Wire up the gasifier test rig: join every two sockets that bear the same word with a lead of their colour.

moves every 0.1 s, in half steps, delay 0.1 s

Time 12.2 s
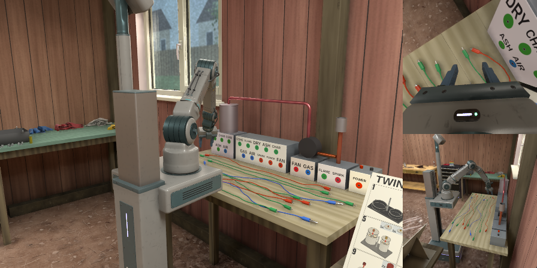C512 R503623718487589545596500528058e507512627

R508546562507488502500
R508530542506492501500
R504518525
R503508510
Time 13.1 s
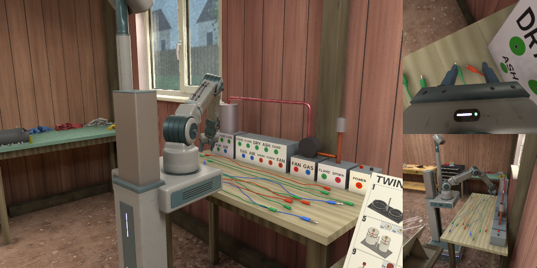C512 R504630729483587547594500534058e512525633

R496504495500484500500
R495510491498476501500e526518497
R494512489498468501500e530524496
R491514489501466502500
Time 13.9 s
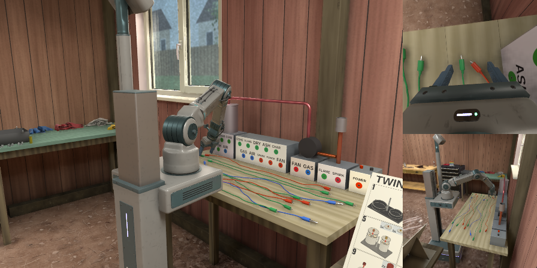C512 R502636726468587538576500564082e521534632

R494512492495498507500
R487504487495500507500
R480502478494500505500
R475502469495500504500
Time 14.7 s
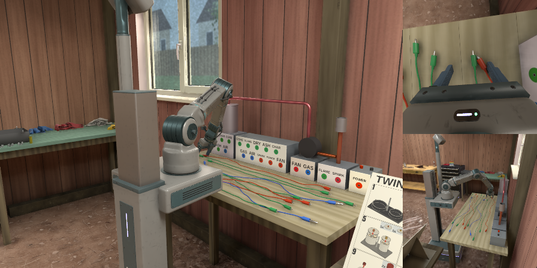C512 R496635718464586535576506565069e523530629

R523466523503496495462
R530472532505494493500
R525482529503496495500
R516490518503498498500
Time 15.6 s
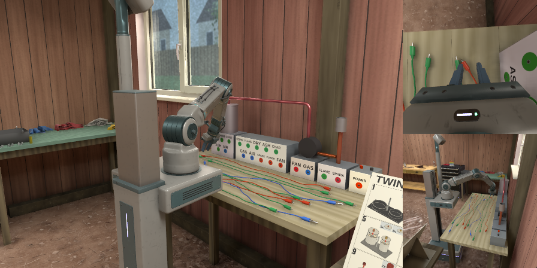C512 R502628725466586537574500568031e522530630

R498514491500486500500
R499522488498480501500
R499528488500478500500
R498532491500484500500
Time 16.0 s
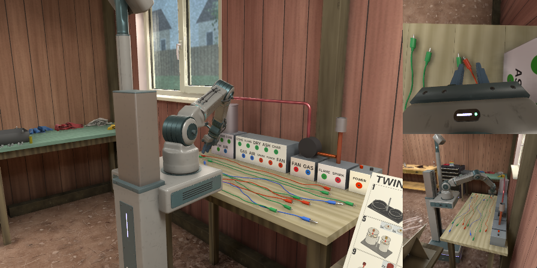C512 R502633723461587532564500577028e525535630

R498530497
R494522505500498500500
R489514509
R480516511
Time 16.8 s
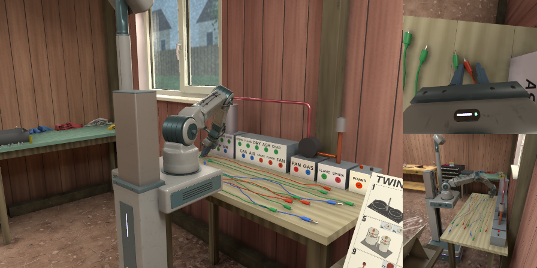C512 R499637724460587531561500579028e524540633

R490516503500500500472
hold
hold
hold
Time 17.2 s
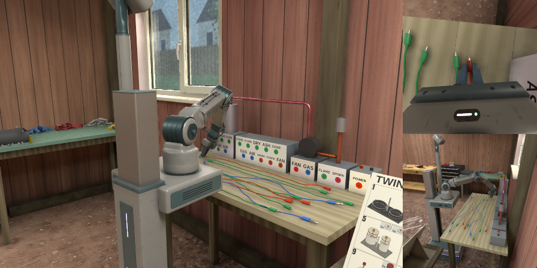C512 R498637725460587531561500579012e523540633

R496516501
R496516501
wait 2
R496510498497500500505
R497500492
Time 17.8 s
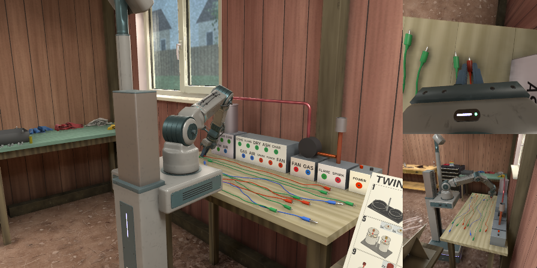C512 R498637725460587531561500579012e523540633

R500482480500506500500
R504462463500512500500
R511444446500520500500
R512442432500528500500
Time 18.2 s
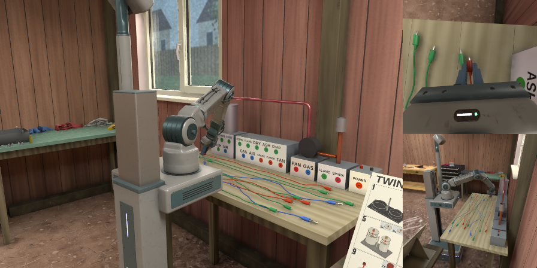C512 R499631718463587534568500574012e525528627

R517448418500534500500
R522456409498536501500
R532470408498536501500
R542480411500538500500
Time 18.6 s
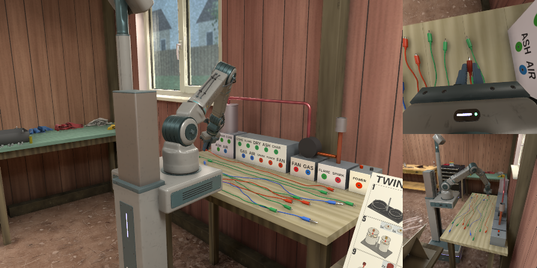C512 R504621699473587542584500553012e526508613

R551488416500538500500
R559492420498538501500
R564496424498538501500
R566498425499536498500
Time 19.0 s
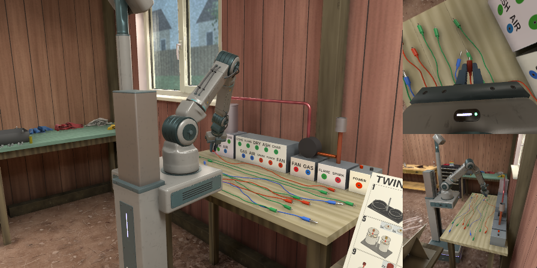C512 R516619682486586548596501527012e528499600

R566498425499536498500
R566500425500538500500
R569500425500538500500
R569500425500538500500
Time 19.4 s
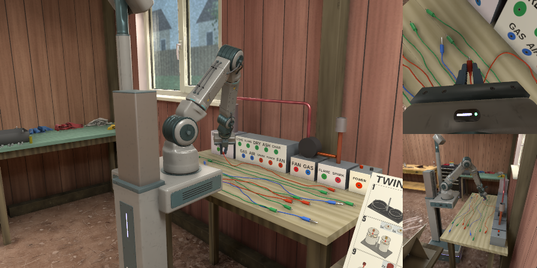C512 R531619666500586550600500500012e531494589

R569500425500538500500
R569502425499538498500e514490453
R571502426499538498500e514492456
R571504426500538500500e512494460
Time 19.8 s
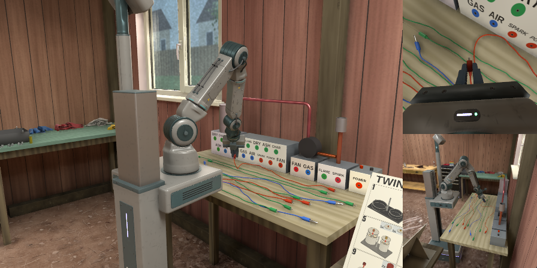C512 R546619650514586548596500472012e534492579

R575508430500538500500e512498467
R579512435500538500500e516504472
R585516443500538500500e519510482
R587522449499538498500e521516491
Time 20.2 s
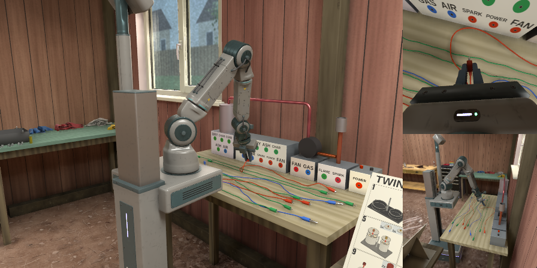C512 R563622636527586543584501446012e537493573

R585526463499536498500e524522504
R581526474499532498500e523524513
R570524485500526500500
R556522494500520500500
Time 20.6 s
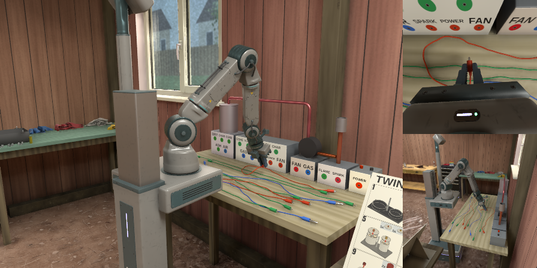C512 R580627630536586535569500428012e543498574

R538514500499512498500
R521508504
R508504504500502500500
hold
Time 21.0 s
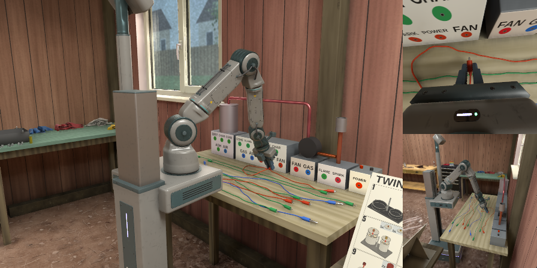C512 R585630630538586532565500424012e544501577

hold
hold
hold
hold
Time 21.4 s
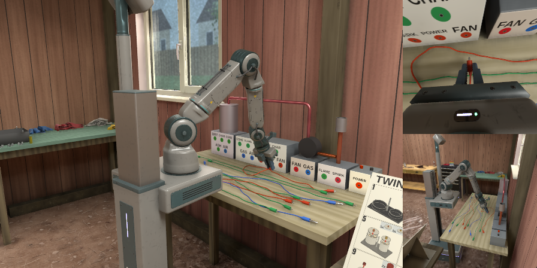C512 R585630630538587532564500424012e544501577

hold
hold
hold
R508498507
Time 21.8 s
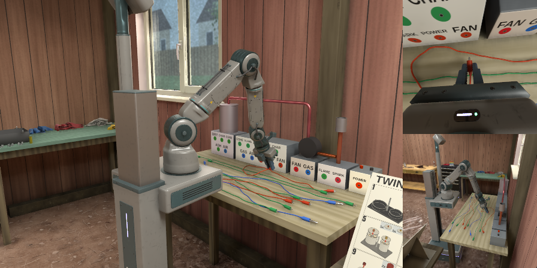C512 R585630630538587532564500424012e544501577

R515498516500498500500
R525500526
R532500534500498500500
R531500529
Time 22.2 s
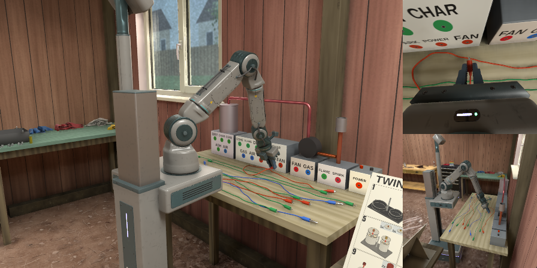C512 R590630635538587533565500424012e544502581

R526498523
R521498517
R516500513
R510500510
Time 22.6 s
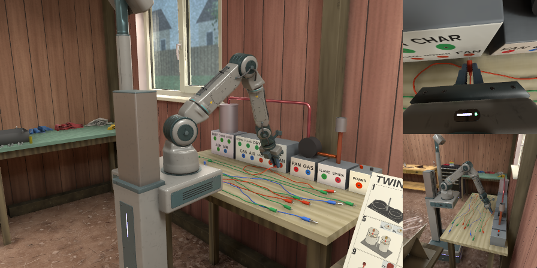C512 R595629639538587533566500424012e543504586

R508500507
hold
R502498503
hold
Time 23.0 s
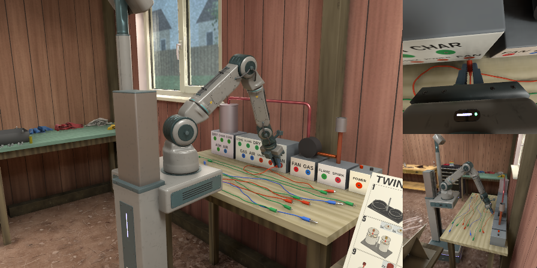C512 R596630640537587533565500424012e543504587

hold
hold
R504498505
R506498508502498496500
R510498510
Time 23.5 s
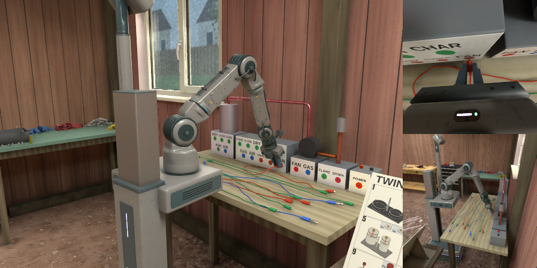C512 R596630640538587532565500424012e543504587

R514498514505500496500
R518496516505500496500
R518496516503500495500
R521496519505500493500
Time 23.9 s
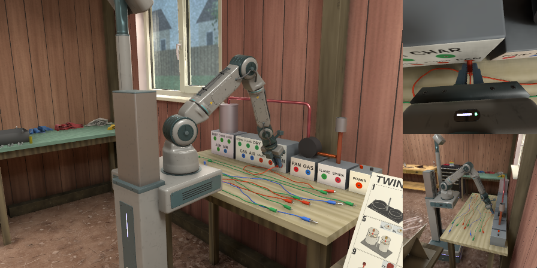C512 R597630641538586533566500425012e544505588

R522496521
R522496521
hold
hold
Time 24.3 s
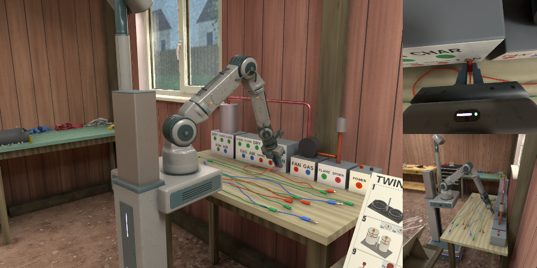C512 R597630641538586533565500424012e544505587

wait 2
R517496515
R510496510502500496500
R502498503499500498500
R497498500
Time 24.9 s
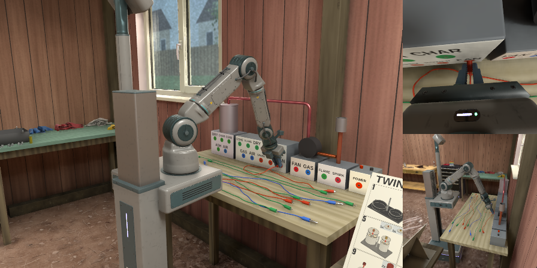C512 R597630641538586533565500424012e543505588

R496498498500498500500
hold
hold
R496498501500500500510
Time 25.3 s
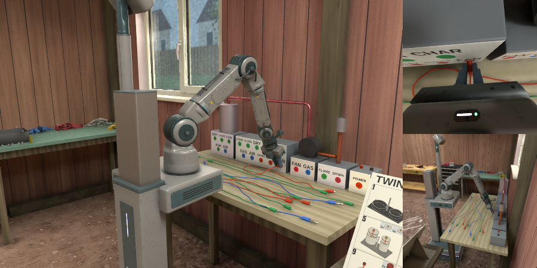C512 R597630641538586533566500425012e543505588

hold
R498496497500500500506
R497496492
R493490488
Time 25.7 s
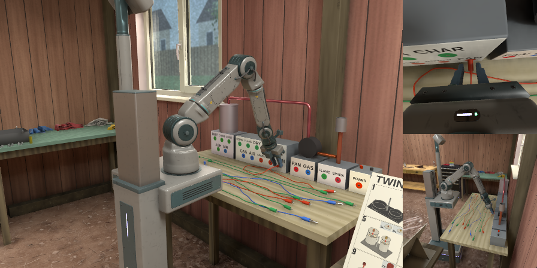C512 R596629641538586533566500425028e543504587

R485482474500504500500
R475476456500508500529
R471470434500514500500
R473468414500520500500
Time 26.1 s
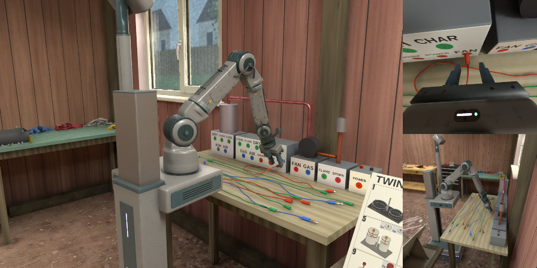C512 R592625634540586531563500422057e539498581

R480472404501524502500e482462438
R491480395501526502500e488470436
R511488392500528500500e492480445
R529494395498530501500e496488457
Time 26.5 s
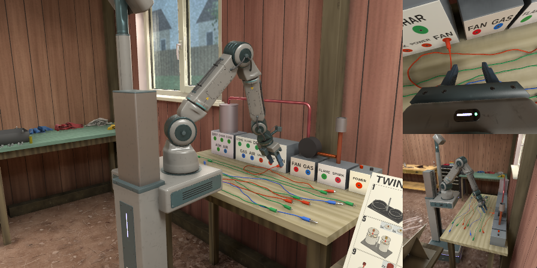C512 R590620612544586524547500412057e536491568

R548496403498532501500
R565500411500532500500
R580504424500532500500
R590506436500532500500
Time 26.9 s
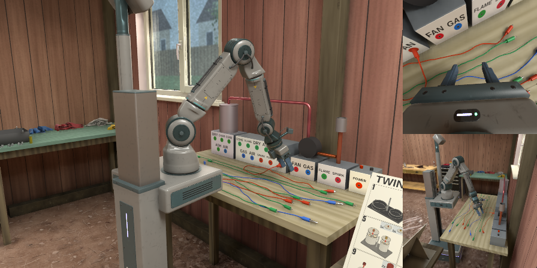C512 R601619592548587513525500403057e538492564

R598508453499530498500
R601512463497528500500
R600516472499526498500
R595518481499524498500
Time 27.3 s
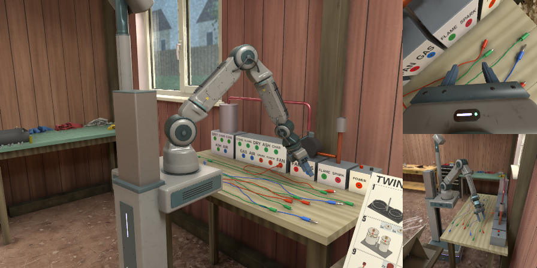C512 R622622582550587502504500400057e544501578

R577518485499520498500
R557518495499514498500
R536514497
R520510499
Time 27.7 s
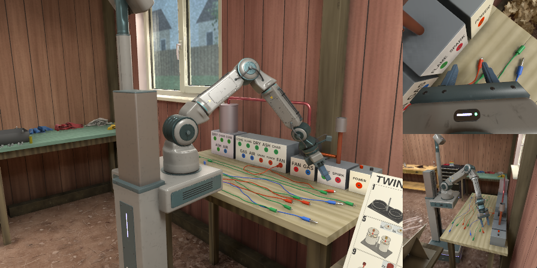C512 R637626580550587495491500400057e548513592

R507506499
hold
R500500500
R500498500500502500500
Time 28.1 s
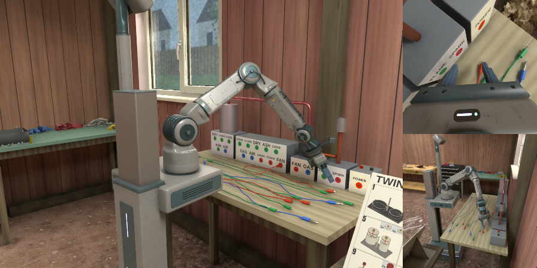C512 R639627580550587495491500400057e549514592

hold
hold
hold
R498504494500506500461
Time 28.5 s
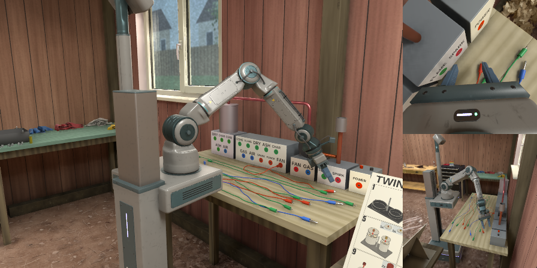C512 R639627579550587494490500401057e548514592

R496508488500514500500
R491512482500524500500
R488512479502530499500
R489514476502532499500
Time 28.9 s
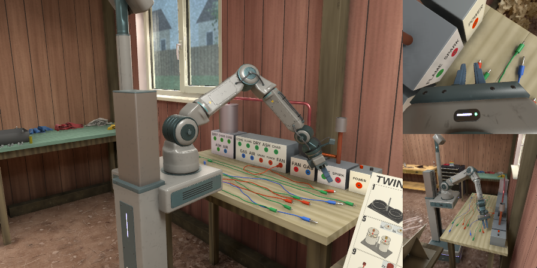C512 R638629576548587488477500403018e547518600

R489516476500530500500
R492520483500520500500
R497524492500512500500
R498528494
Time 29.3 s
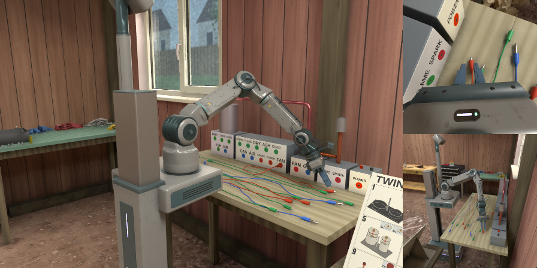C512 R636633573546587480459501409018e546526607

R499528498
R500520500
R500512500
hold
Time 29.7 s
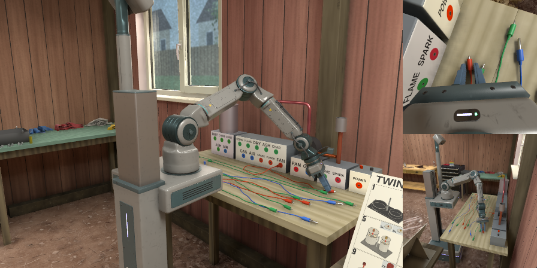C512 R636638572545587480458500409018e548528606

hold
R500500500500500500482
hold
hold
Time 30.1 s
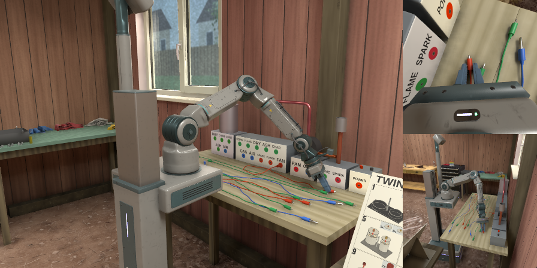C512 R635638572545587480458500409011e548528606

hold
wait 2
R497494500500500500505
R493486501
R483474501500496500500
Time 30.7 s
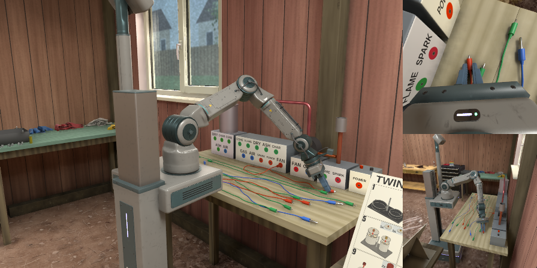C512 R635637572545587480458500409011e547527606

R472466504500490500500
R461460503500482500500
R451460506500476500500
R445464508501470502500
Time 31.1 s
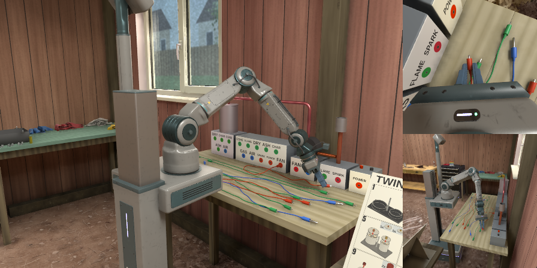C512 R628630573547587484467500405012e544511596

R442468513500466503500
R440472517500464503500
R437478524501464502500
R440484530501464502500
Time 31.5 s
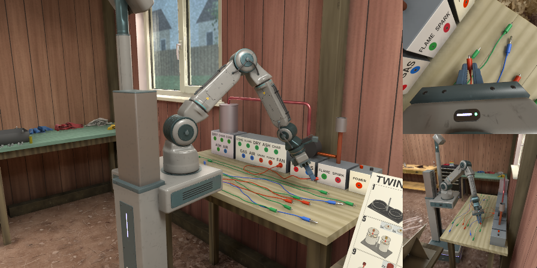C512 R616623576550587496492500400012e541496573

R446488538500464500500
R455496546500464500500
R463504553501466502500e505498458
R472510558501466502500e512508467
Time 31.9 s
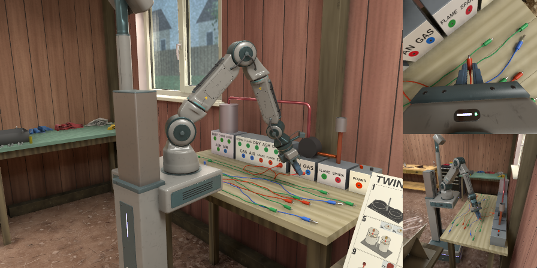C512 R605621585549587509519500402012e540493562

R477514561501464502500e515512480
R481516563501464502500e520516489
R486516560502464499500e522518493
R490520559502466499500e525522493
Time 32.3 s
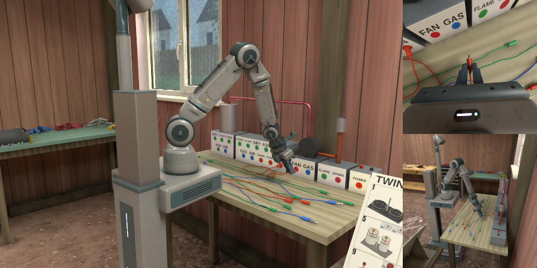C512 R600624598545587522544500410012e543496559

R495520555500468500500e526526497
R500520548500474500500
R504516540501480502500
R507512528501488502500
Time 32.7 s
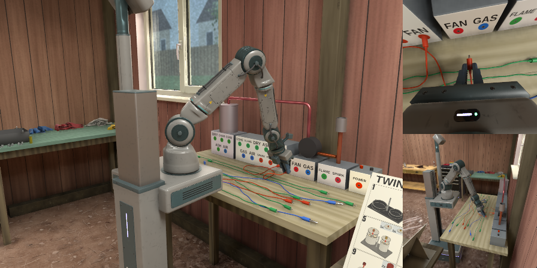C512 R599628609539587531562500422012e548501560

R505508516500494500500
R503504508
hold
hold
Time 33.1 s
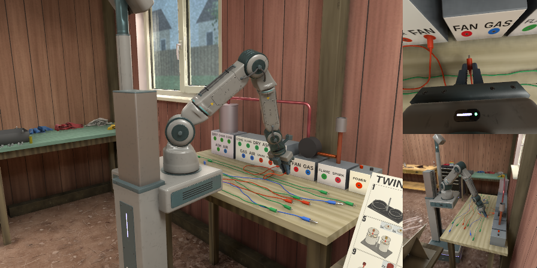C512 R600629612538587533565500424012e550502561

hold
hold
R506500508
R515500516
R527500525
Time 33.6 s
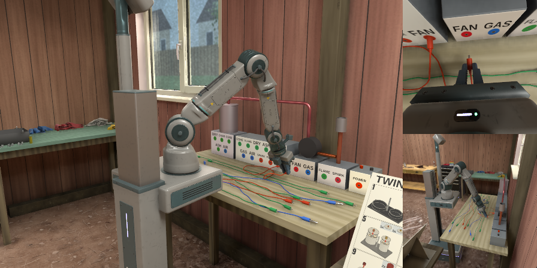C512 R601629613537587533565500424012e550503562

R535500531
R531500529
R524500524
R521500517
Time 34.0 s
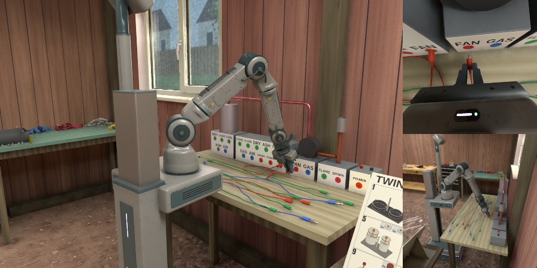C512 R607630619537587533565500424012e551505569

R518500516
R517500515500500497500
R517498515502500496500
R519498518505500496500
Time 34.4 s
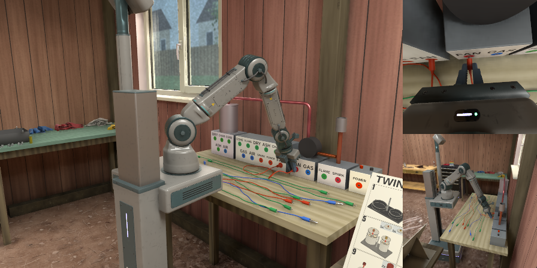C512 R611630622538587533565500424012e551507572

R522498518505500496500
R523498520505500493500
R525500521
R523500520504500492505
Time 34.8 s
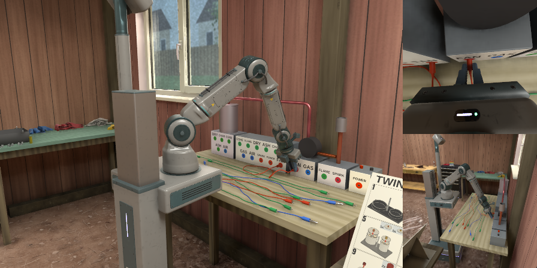C512 R612629623538586534565501424012e552508571

hold
R518498516503498495500
R517498515
hold
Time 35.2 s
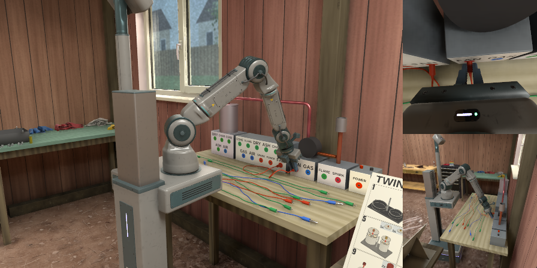C512 R613630624539586534565500424012e552508572

R517498515503500495500
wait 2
R510498510502500496500
R507498505500500500500
R501500502498500501500
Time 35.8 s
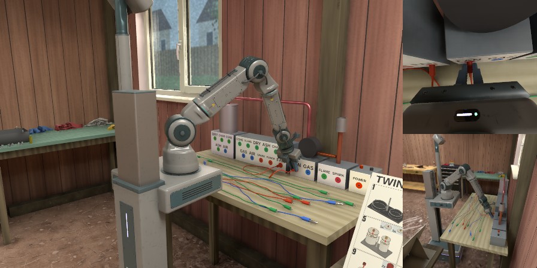C512 R613630624539586534565500424012e552507572

R496500498498500501500
hold
hold
R496500498498498501510
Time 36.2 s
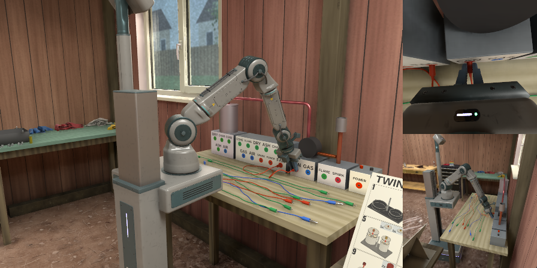C512 R613630624538586533565500424012e551507573

hold
hold
hold
R499498498500500500504
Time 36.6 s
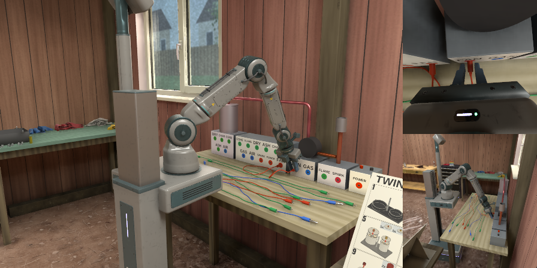C512 R612630623537587533566500425022e551507573

R496496495
R493492491
R487484480500504500500
R481478469500510500500
